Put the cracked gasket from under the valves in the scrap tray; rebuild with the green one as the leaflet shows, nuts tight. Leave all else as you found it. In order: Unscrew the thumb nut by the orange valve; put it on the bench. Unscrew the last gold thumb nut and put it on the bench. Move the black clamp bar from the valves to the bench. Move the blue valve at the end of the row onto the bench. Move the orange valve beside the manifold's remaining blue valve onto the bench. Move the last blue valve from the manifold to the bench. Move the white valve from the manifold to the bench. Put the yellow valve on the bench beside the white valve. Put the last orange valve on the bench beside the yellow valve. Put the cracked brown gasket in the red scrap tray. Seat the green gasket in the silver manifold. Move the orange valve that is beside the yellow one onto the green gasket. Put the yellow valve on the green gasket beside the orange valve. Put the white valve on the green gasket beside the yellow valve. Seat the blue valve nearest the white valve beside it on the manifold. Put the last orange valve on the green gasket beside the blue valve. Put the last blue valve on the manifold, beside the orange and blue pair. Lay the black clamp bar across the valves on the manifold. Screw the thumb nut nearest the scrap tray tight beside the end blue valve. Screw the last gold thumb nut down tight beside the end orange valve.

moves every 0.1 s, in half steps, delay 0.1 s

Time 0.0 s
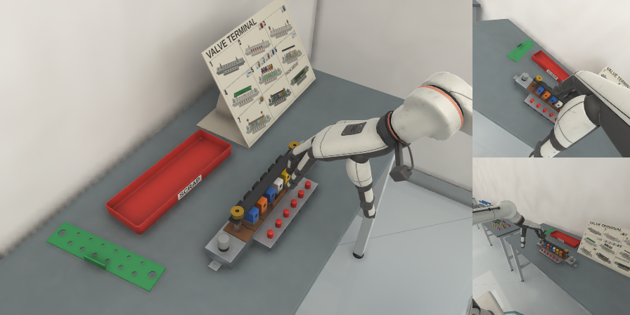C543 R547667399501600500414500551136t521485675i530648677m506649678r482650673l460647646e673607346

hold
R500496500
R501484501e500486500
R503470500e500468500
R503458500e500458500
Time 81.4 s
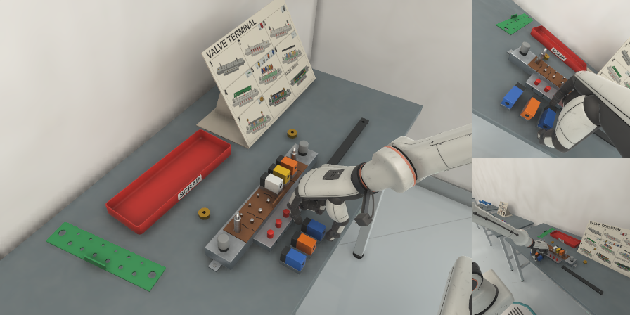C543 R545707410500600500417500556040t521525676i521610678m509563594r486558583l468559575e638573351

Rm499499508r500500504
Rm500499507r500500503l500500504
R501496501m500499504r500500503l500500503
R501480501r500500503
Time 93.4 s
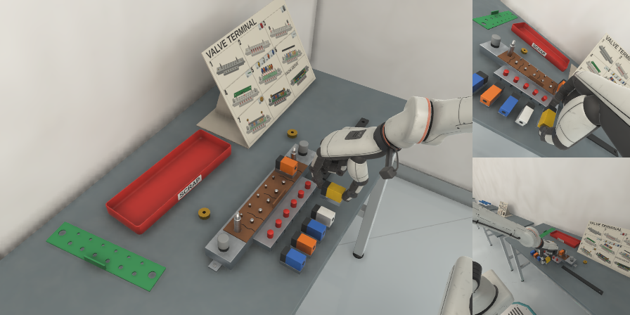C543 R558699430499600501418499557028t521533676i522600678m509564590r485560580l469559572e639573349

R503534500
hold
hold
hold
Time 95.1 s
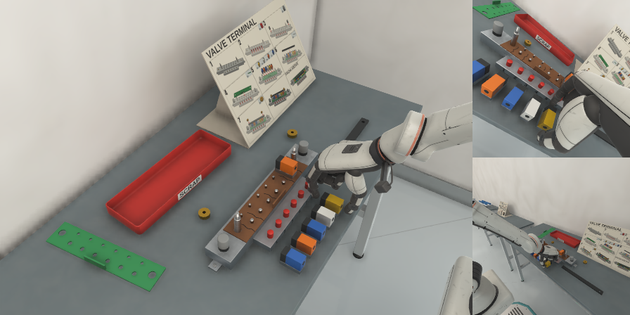C543 R558707430500600500418500557042t521523676i522610678m509561602r486557589l469556580e635573354

R500490500m500500502l500500503
R500472500r500500503
R500450500r500500503l500500502
R501430499
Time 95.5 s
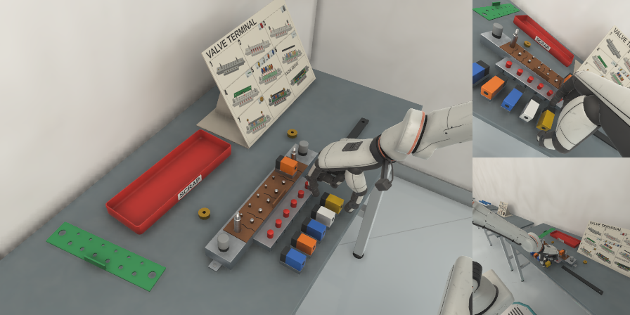C543 R558704430500600500418500557043t521522676i522610678m509562605r486557592l469556583e636573352

R494424508l501500501
R476430525
R454452542
R437474558
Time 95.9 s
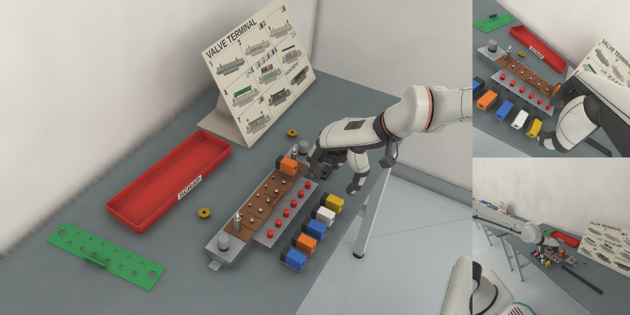C543 R556689432499600501418499557043t521522676i522610678m509562605r486557594l470556585e641574346

R428490566
R426498568
R431502564
R443510553
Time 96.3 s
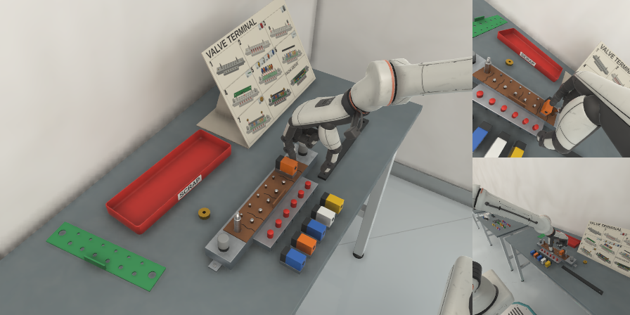C543 R541686446501600499418501557043t521522676i522610678m509562605r486557594l470556585e629574361

R460520537
R481538518
R497548503
R501546499
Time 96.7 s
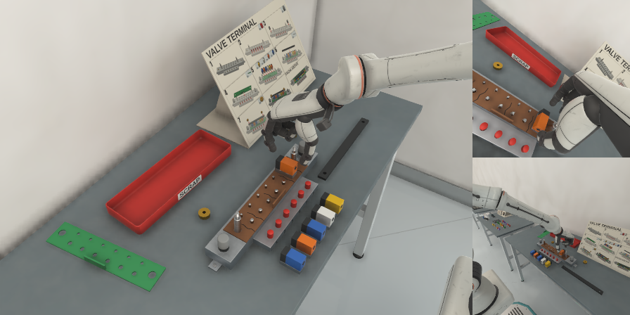C543 R532691454501600499418501557043t521522676i522610678m509562605r486557594l470556585e620576371

R503532497
hold
R501500499
hold
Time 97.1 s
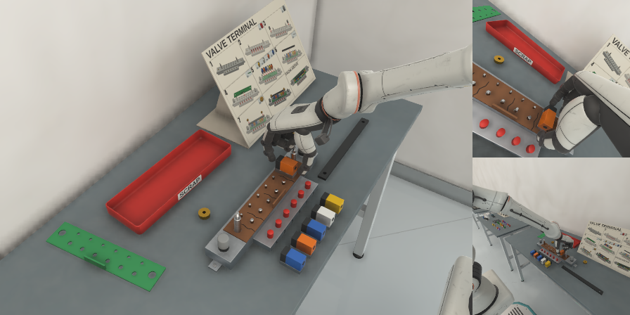C543 R532698454500600500418500557043t521522676i522610678m509562605r486557594l470556585e618577374

hold
Rt500506500i500495500
hold
Ri500495500
Rt500504500i500495500
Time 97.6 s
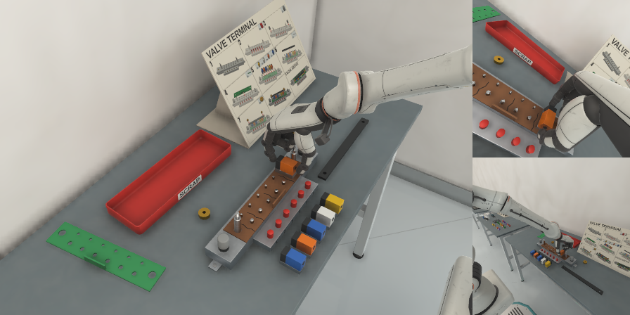C543 R532698454500600500418500557036t521527676i522606678m509562605r486557594l470556585e618577373

Rt500504500i500495500
Rt500504500i500495500
Rt500504500i499495500
Rt500502500i500497500
Rt501510498i501489497m500500498r500500497l500500498
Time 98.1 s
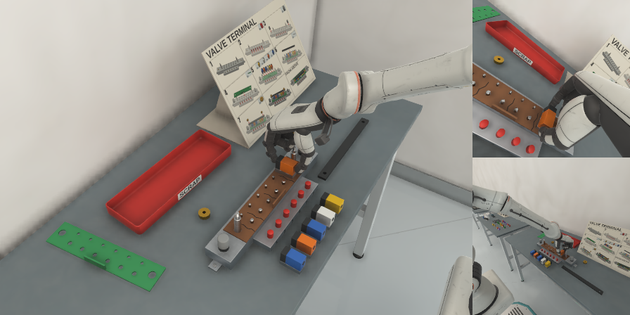C543 R532698454500600500418500557030t521531677i521601678m509562605r486557594l470556585e618577373

Rt502519496i503480495m500499495r500500496l501500496
R501494499t502523495i503477494r500500496
R501480499m500500495r500500496l501501496
R510466496t502524495i503477495m500500495r500500496l501501496
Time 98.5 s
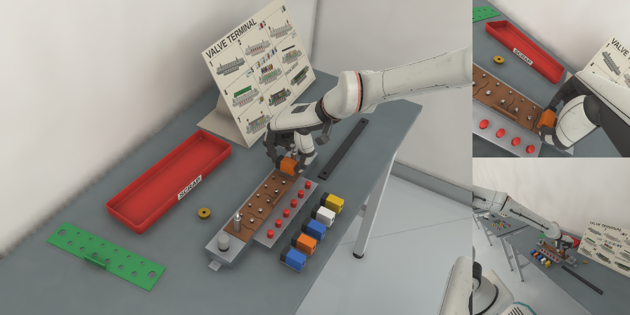C543 R532697454500600500418500557027t521532676i522600678m509561600r486557590l470556581e618577373

R527460488r500501496
R550468478m500500496r500501496l500501497
R575484466i502477494m500500496r500501496l500501497
R592496458
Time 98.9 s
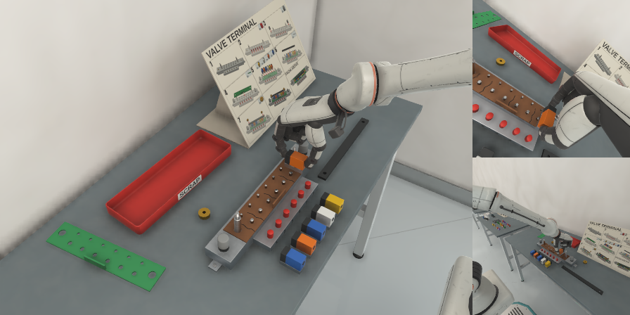C543 R540690451500600501418499557027t521533677i522600678m509561595r486558585l470557577e624575367

R599500457m500501496r500501496l500501497
R595508459
R582522465
R559540475m500502498r499502498l500501499
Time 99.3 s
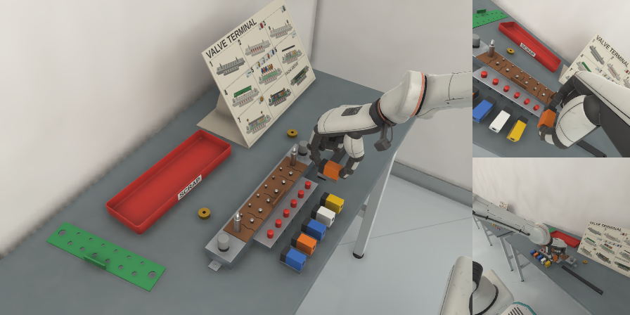C543 R560691442498600501418498557027t521533677i521600678m509562590r486559581l469559573e635573353

R530562488
R509570498
R500556500
R501534499
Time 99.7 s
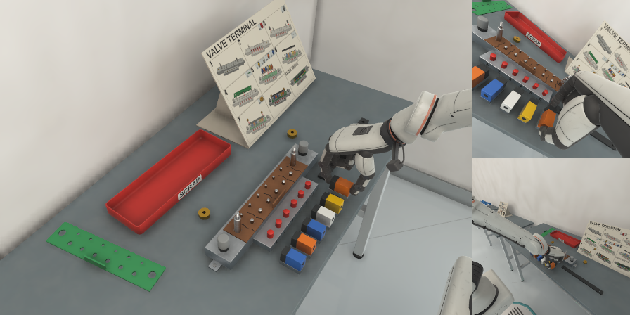C543 R565704440500600500418500557028t521533677i521600678m509564589r485560580l469560572e635573355

R501514499
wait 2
Rt501519496i503481496
Rt500507499i501493499
Rt500499500i500501500
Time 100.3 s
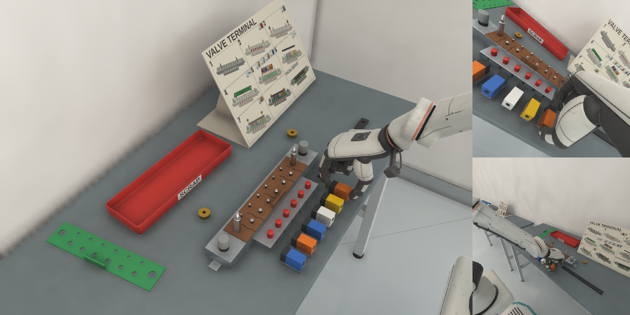C543 R565707440500600500418500557028t521533677i522600678m509564589r485560580l469560572e633573358

Rt500499500
Rt500498500i500501500
Rt500498500i500502500
Rt500495500i500505500m500499502r500499501l500499501
Rt500492500i500510500m500499508r500500505l501497504
Ri500507500m500497510r500498505l502496506
